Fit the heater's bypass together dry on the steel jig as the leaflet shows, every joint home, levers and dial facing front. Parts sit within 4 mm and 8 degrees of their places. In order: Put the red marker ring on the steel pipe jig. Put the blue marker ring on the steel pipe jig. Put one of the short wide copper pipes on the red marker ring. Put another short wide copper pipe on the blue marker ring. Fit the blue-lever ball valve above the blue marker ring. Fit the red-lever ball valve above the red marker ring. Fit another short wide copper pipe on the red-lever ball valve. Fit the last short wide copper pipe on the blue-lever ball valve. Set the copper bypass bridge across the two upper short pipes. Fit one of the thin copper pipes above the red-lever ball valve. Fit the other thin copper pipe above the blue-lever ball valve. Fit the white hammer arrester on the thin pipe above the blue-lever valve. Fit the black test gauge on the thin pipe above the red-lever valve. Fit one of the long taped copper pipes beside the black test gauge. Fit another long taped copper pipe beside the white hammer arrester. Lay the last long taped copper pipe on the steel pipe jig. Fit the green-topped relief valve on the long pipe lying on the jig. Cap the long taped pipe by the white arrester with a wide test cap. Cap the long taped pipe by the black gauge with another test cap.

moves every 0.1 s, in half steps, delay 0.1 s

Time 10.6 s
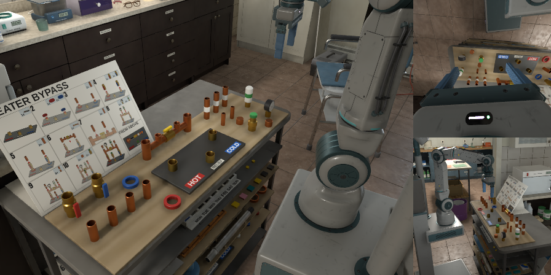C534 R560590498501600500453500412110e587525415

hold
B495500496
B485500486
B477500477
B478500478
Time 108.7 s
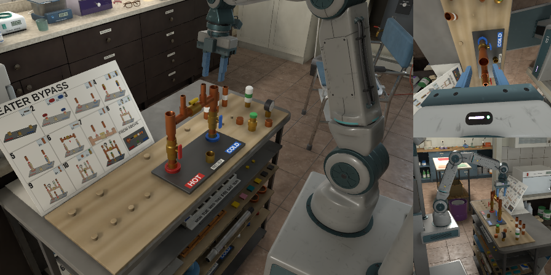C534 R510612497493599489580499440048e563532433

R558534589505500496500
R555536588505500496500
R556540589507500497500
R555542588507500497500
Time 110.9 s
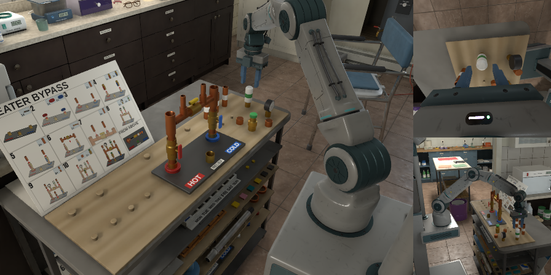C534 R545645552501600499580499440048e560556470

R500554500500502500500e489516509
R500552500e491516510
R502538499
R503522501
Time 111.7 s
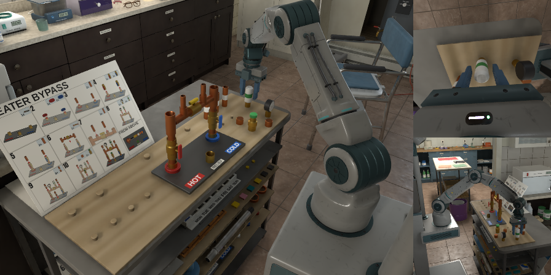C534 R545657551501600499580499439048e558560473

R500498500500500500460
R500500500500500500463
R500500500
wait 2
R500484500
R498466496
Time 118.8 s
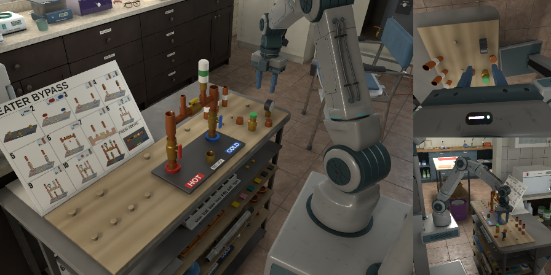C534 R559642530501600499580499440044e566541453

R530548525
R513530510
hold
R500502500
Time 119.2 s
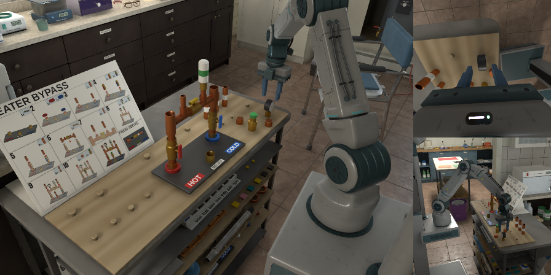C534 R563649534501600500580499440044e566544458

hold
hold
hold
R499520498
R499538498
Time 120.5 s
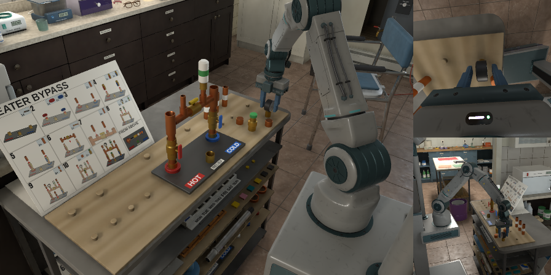C534 R563660533501600500580499440044e565548463

R500500500498500501460e492502501
R500500500500500500476e491502499
hold
hold
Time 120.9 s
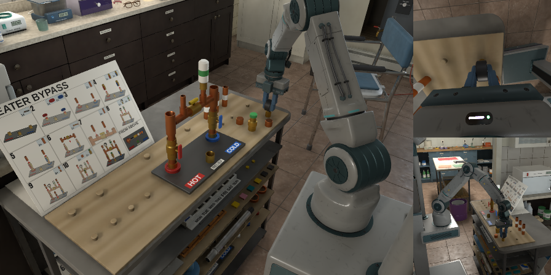C534 R563661533501600500580499440022e564548463

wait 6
R499500498
hold
hold
hold
R500484500
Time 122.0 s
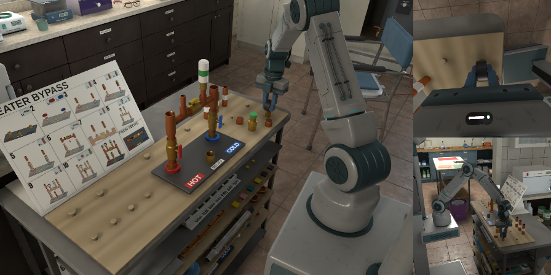C534 R563661533501600500580499440022e564548463

R498466496
R492448481
R486440460
R478432442
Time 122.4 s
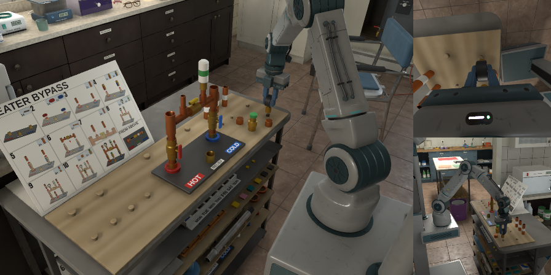C534 R562653531501600500580499440022e565545459

R472428427
R468428418
R467432414
R466438412
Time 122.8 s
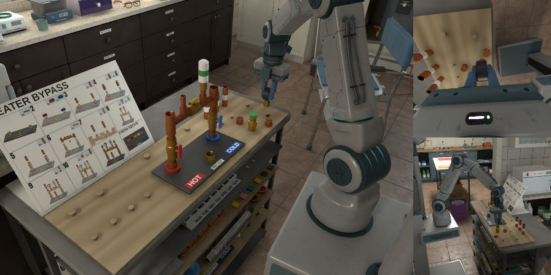C534 R556638515501600500580500440022e568535443

R464440411
R463440409
R463440409
R462442412
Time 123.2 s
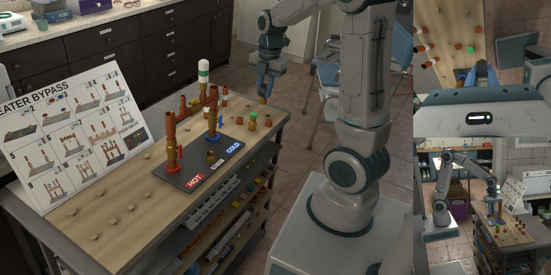C534 R547624494501600500580500440022e577527421

R458442413
R448442420
R438442428
R424442442
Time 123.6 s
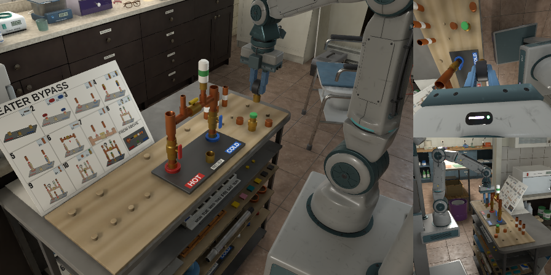C534 R539614480501600500580500440022e584525411

R415440455
R408442466
R407444473
R408446475
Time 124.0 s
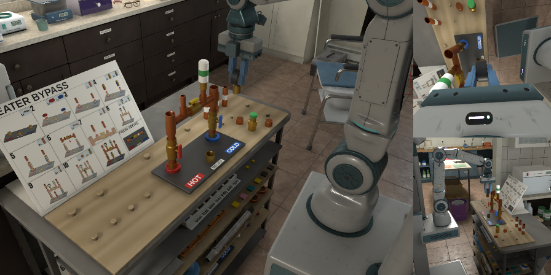C534 R521601471501600500580499440022e583525410

R408454475
R403474475498500501500
R401492476
R404506477
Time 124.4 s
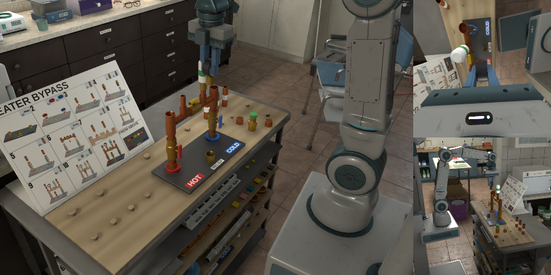C534 R498594465501600499580499440022e570527416

R415510478
R442518485
R469522493
R490514497
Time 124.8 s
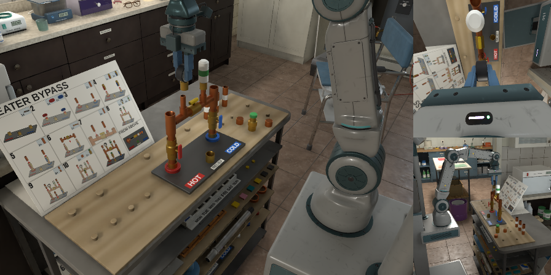C534 R485597462501600500580499440022e562530419

R497504499
hold
hold
R503510501
R503520501
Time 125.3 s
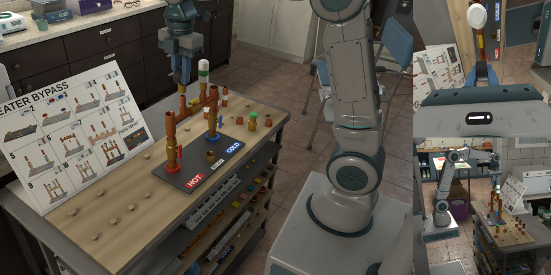C534 R485598462501600500580499440022e561530419

R503524501
R500524500
R500522500
R500520500
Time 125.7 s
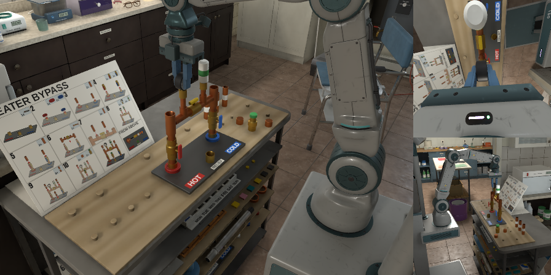C534 R485603462501600500580499440022e561530420

hold
hold
hold
R500504500499500498512
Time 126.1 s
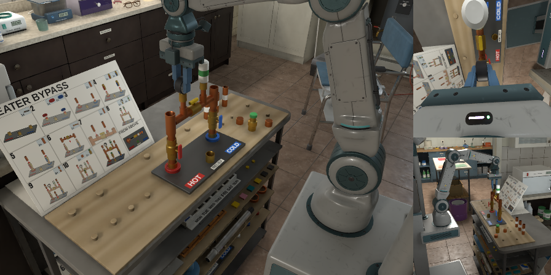C534 R485605462501600500580499440022e561530420

hold
R500502500500500500500
hold
R500494500
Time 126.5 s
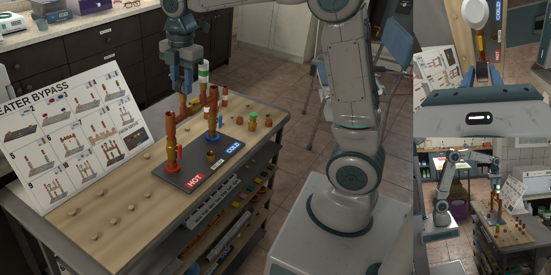C534 R485605462501600500580499440034e560530420

R500474500
R501452502
R503440507
R506440519
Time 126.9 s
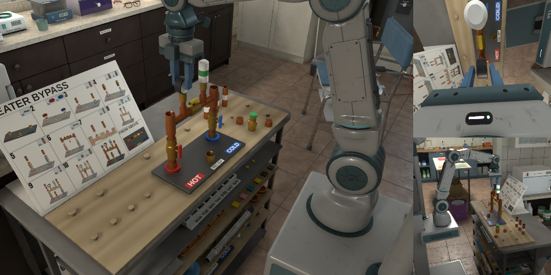C534 R485600462501600500580499440034e561530420

R512448545
R518456570500500500508
R525470592
R528484599
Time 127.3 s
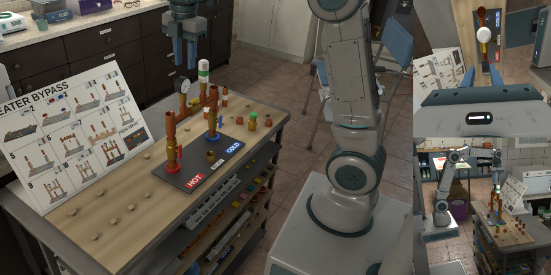C534 R488588473501600500580499440042e560531424

R528494599
R526504595
R521522578
R516544560
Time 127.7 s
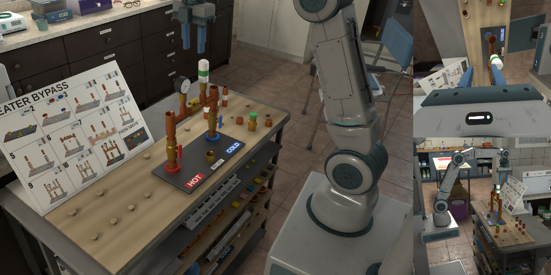C534 R493587491501600499580499440042e557534431

R513568553
R514586555
R515594557e481518527
R516596556e481522532
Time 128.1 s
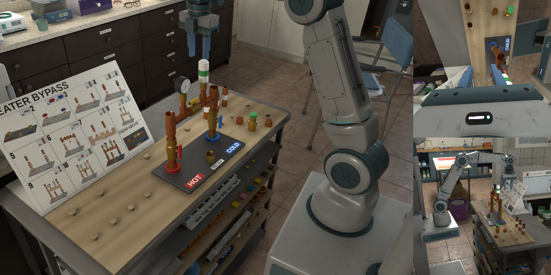C534 R497603505501600499580498440042e553538439

R516596556
R518596560
R517594558
R515594557
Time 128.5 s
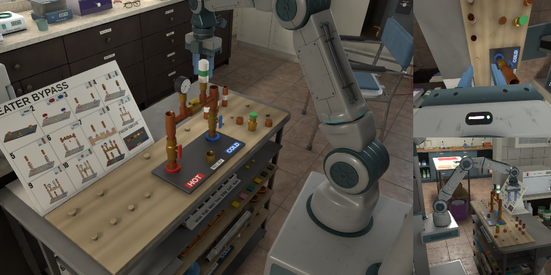C534 R500623517501600499580498440042e549544448

R513590553
R513584549
R508566531
R507544517
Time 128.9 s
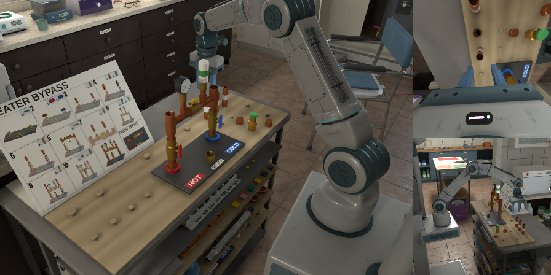C534 R503641527501600499580498440042e546552458

R502522504
hold
R500500500
hold
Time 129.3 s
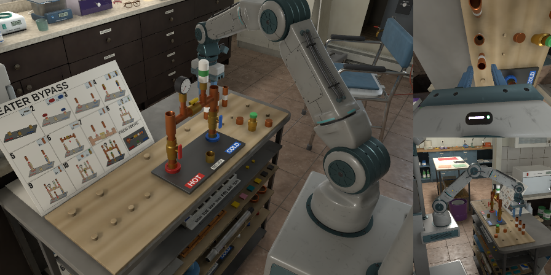C534 R504646528501600499580499440042e546553459

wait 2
R500516500
R500532500
R500544500
R500542500
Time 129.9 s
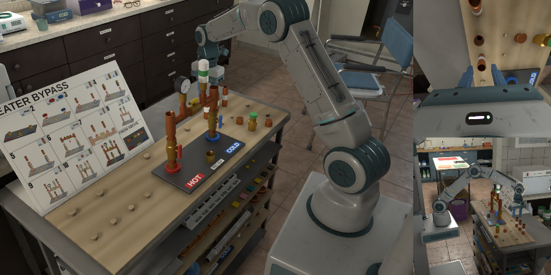C534 R504650528501600499580499440042e545555460

R500530500
R500516500
R500506500503500501500
hold
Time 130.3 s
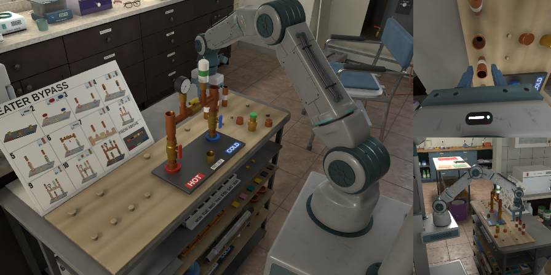C534 R504655528501600499580499440042e544556461

R500500500
hold
R500500500500500500460
R500500500500500500460
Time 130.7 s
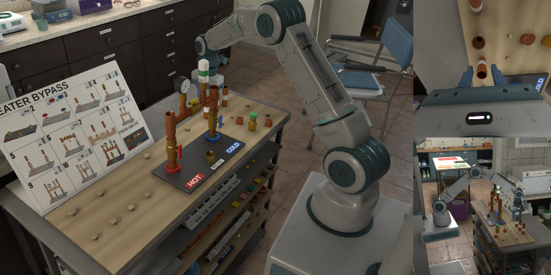C534 R504656528501600500580500440042e544556461

R500500500500500500478
hold
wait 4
R500482500
R498462496
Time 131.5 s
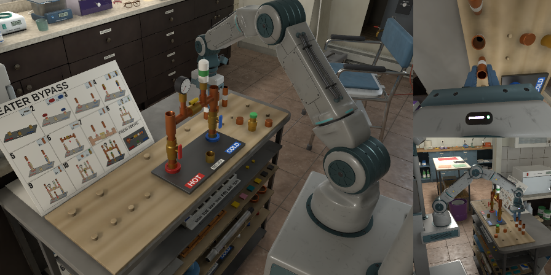C534 R504655528501600500580500440022e544556461

R495434483
R490416470
R484404457
R481400449e509460449
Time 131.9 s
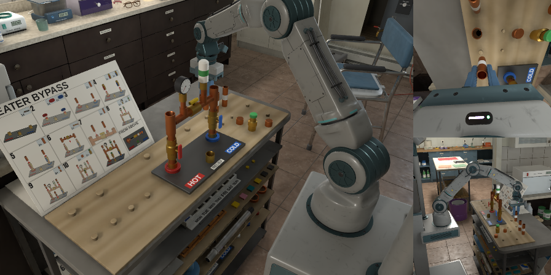C534 R502638523501600501580500440022e548549454

R482400447
R482400445
R482400447
R481400447
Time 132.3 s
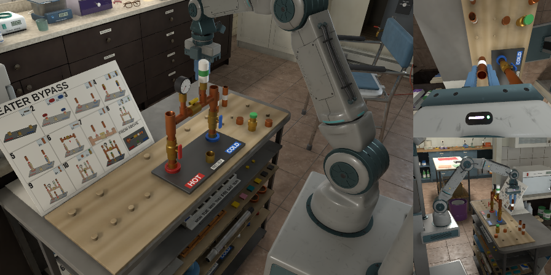C534 R498617512500600501580500440022e551541443

R480402441
R479406437
R477410434
R476412432
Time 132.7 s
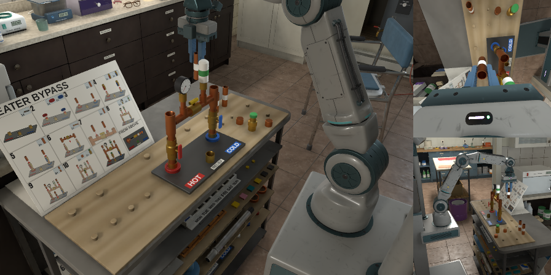C534 R494600501501600501580500440022e554537437

R475420428
R474430420
R470440411
R468448405
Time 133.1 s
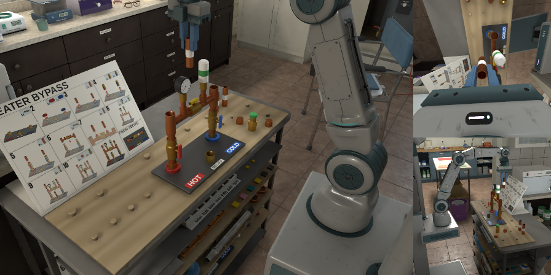C534 R487582482501600501580500439022e556533427

R466464402
R466482402
R468498407
R472512416
